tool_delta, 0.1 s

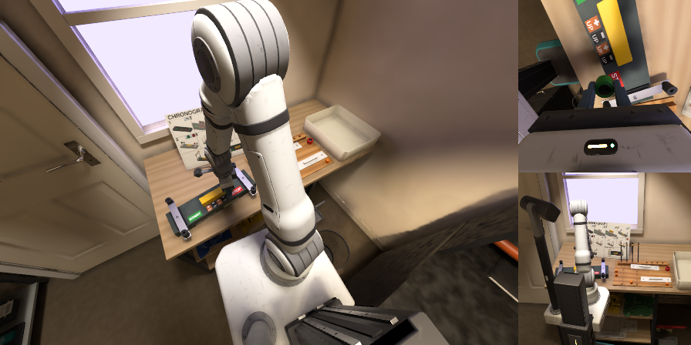R -133 639 382, 0 100 0, -33 0 95, 33. Base. Head -23 54. Camera 776, 0 81 59, 100 0 0

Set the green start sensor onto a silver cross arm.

R524499499500501481467 B500500500
